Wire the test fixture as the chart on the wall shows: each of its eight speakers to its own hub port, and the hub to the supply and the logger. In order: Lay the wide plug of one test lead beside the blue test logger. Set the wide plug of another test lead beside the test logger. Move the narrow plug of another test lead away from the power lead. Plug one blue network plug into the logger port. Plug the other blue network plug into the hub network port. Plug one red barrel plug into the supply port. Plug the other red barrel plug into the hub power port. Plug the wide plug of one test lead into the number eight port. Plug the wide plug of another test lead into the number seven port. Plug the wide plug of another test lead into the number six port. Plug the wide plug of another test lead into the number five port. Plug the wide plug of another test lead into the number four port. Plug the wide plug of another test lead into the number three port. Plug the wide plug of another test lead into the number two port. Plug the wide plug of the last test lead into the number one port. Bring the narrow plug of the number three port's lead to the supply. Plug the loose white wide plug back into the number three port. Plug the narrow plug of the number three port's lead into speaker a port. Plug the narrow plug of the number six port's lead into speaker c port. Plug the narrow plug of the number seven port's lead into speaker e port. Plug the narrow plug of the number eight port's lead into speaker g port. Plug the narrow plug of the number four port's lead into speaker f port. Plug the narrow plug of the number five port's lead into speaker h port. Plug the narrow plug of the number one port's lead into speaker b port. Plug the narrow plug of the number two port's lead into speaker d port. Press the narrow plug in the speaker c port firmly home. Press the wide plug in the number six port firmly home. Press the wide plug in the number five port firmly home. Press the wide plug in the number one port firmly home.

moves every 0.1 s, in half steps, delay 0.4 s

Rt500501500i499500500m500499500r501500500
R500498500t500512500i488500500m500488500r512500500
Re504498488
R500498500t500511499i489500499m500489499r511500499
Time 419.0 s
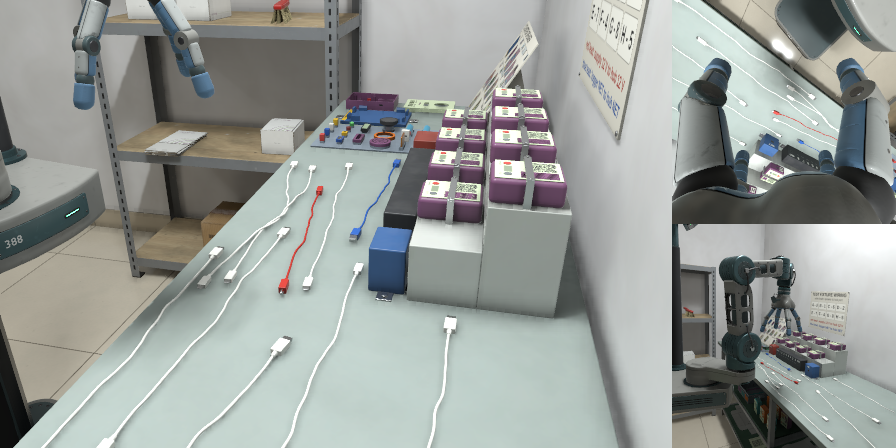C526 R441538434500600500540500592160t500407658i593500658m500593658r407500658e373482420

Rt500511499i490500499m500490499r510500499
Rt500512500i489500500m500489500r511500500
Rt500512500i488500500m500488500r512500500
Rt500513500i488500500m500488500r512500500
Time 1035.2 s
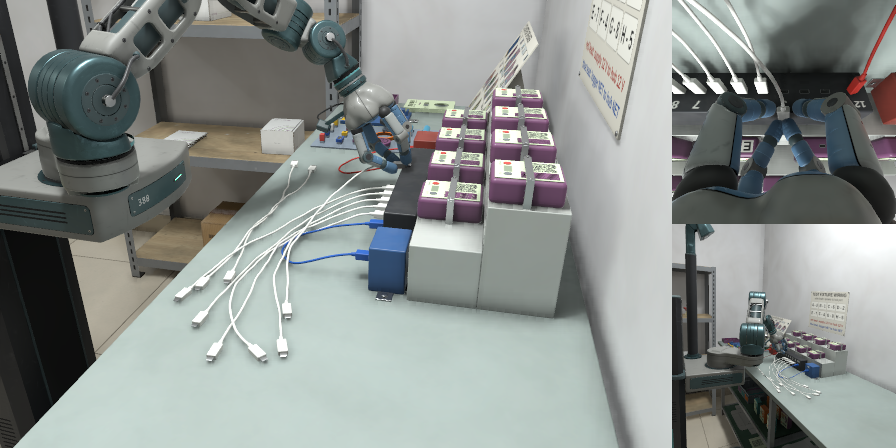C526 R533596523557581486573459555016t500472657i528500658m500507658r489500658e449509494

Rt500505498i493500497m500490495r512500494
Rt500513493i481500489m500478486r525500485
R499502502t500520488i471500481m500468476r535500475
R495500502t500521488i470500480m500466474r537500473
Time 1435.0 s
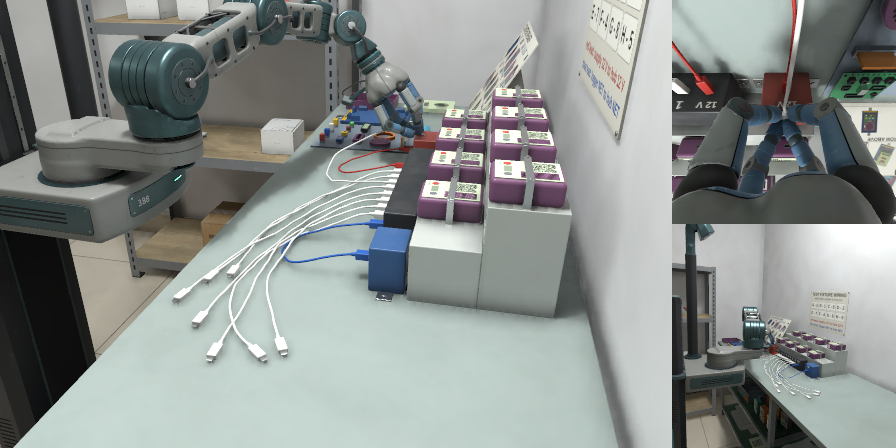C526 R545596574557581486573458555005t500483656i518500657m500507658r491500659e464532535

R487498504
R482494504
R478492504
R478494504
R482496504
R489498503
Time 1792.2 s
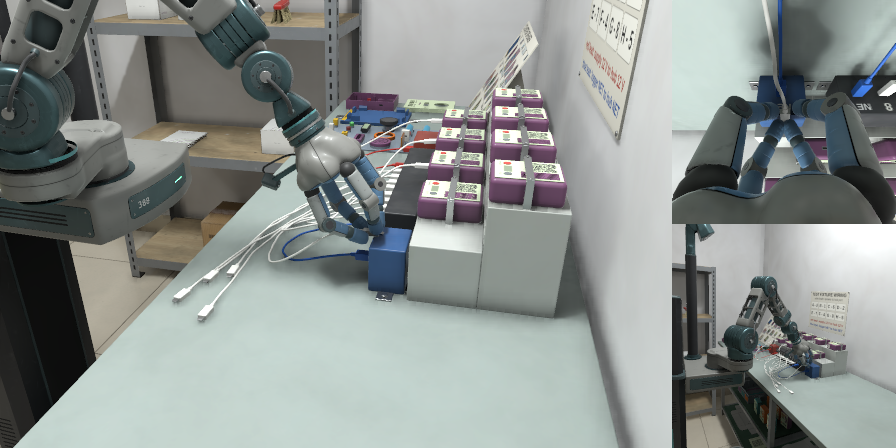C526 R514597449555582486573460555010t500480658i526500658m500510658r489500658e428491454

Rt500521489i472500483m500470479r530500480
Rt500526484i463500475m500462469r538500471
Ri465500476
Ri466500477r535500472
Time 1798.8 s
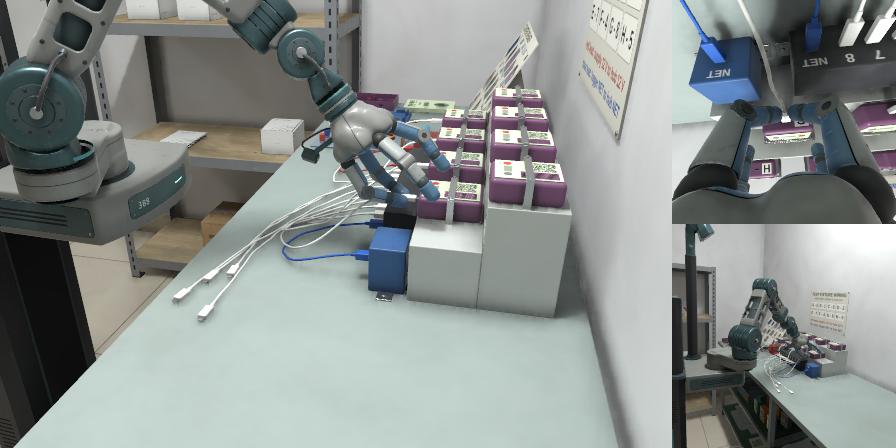C526 R529589463561578485574451546070t500485657i520500656m500574660r420500660e435493461

R509498496
R510498494
R510498494
hold
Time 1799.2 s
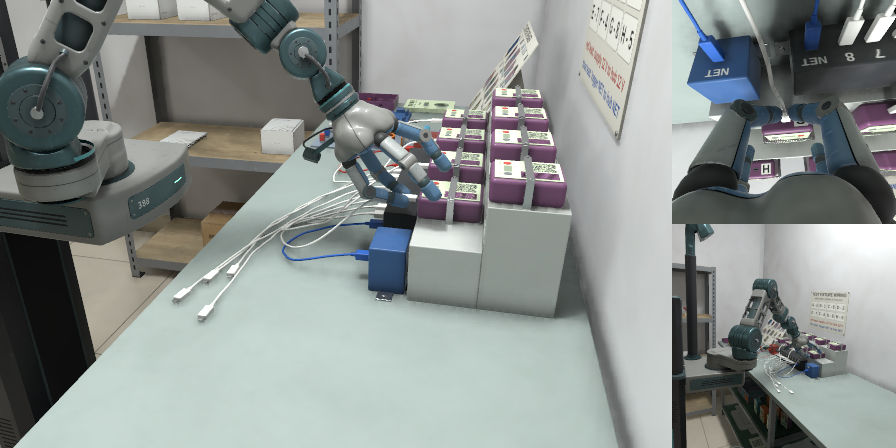C526 R529589463561578485574451546070t500485657i520500656m500574660r420500660e436493461

hold
R511498497
hold
hold
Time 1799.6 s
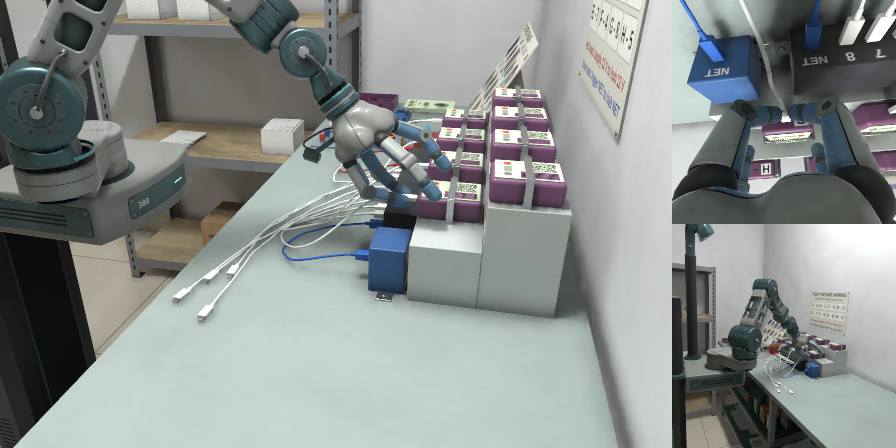C526 R529589463561578485574451547070t500485657i520500656m500574660r420500660e436493460

R511498497502502496500
R513496497505502496500
R512496499506500496500
hold
R513498497499500497500
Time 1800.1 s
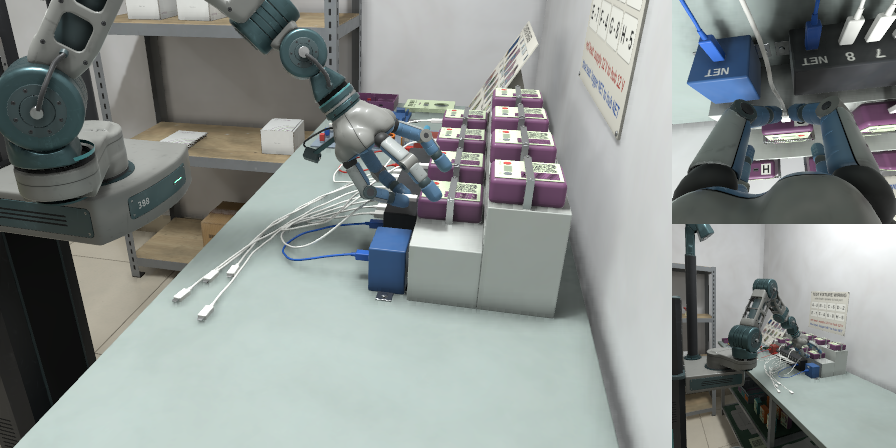C526 R529589463561578485574451547070t500485657i520500656m500574660r420500660e436493461

R511498497495500497500
R512498495491500500500
R512498495491500500500
hold
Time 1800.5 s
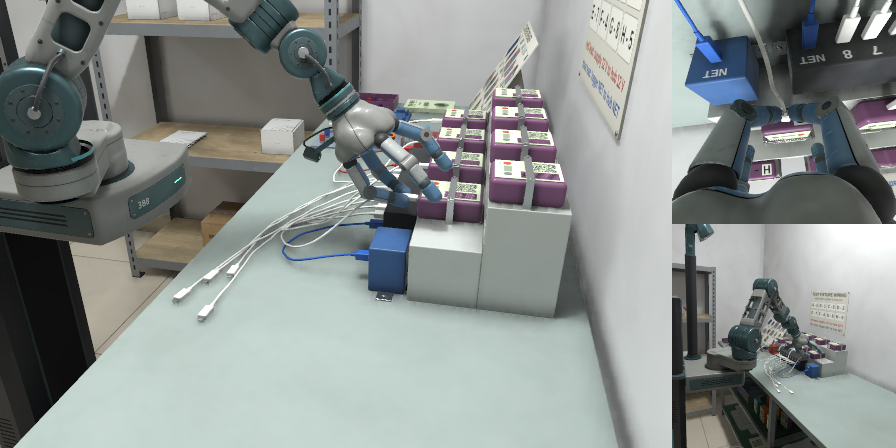C526 R529589463561578487574449545070t500485657i520500656m500574660r420500660e435493460

hold
R507500499502502496500
R506498501505502496500
R507500499504500497500
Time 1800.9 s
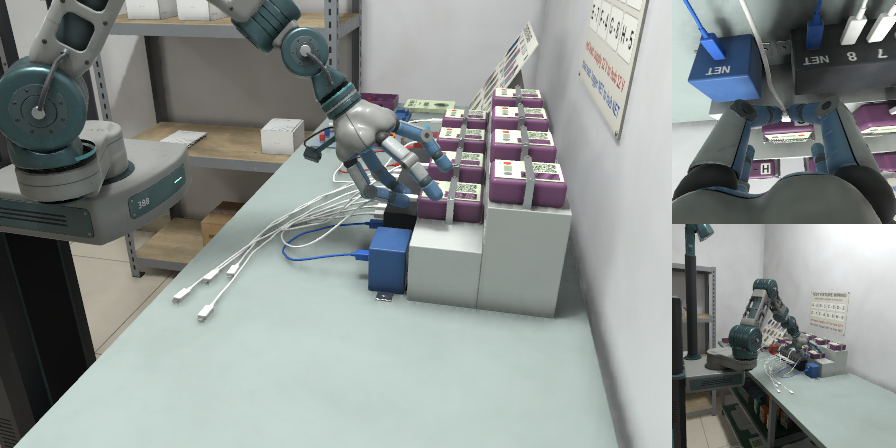C526 R530589462561578484574453548070t500485657i520500656m500574660r420500660e436493461

hold
hold
R507498499
hold
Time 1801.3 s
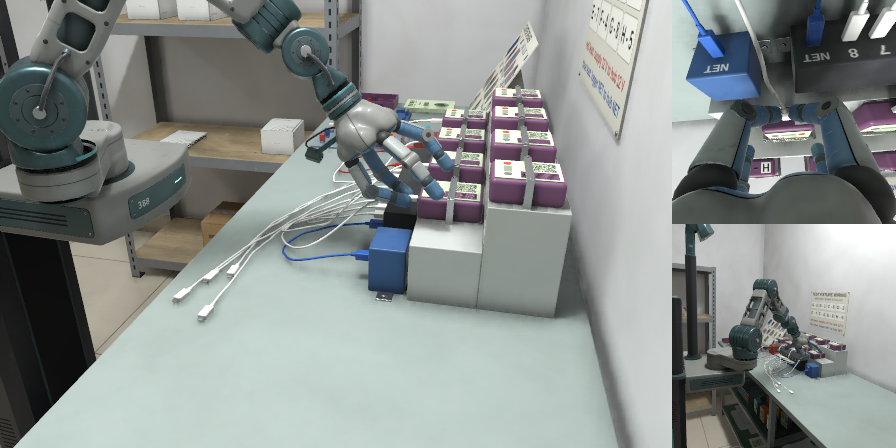C526 R530589463561577484574451547070t500485657i520500656m500574660r420500660e436493461

hold
hold
R504500500
R503500499
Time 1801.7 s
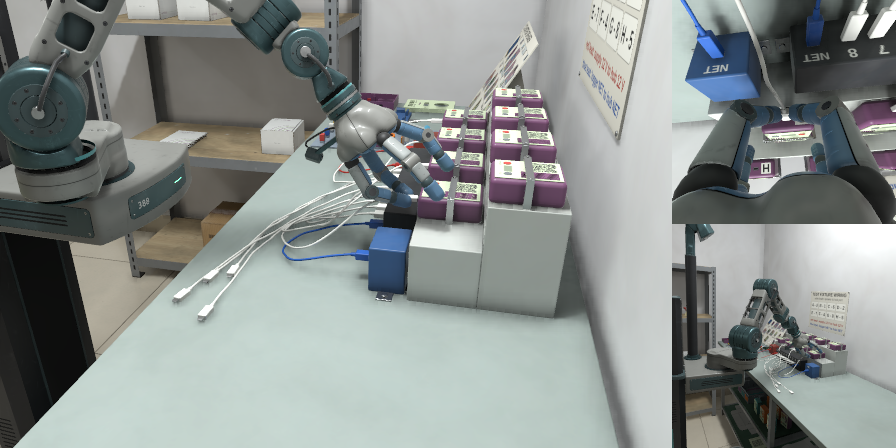C526 R530589462561578485574451547070t500485657i520500656m500574660r420500660e436493461

hold
R503500499
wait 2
Rt500491498i506500499m500509497r493500497
hold
Rt500491498i506500499
Rt500488499i507500499
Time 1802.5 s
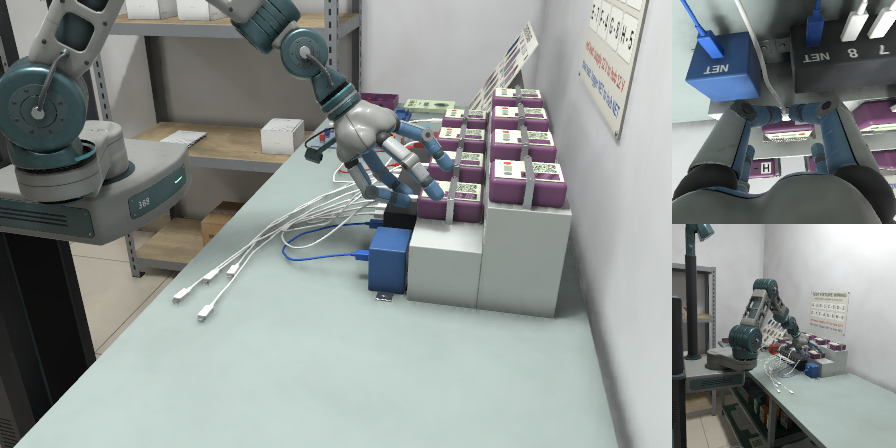C526 R530589462562577485573451547070t500485657i520500656m500574660r420500660e436493461

Rt500493502i505500501
Rt500498503i502500502
hold
Rt500502501
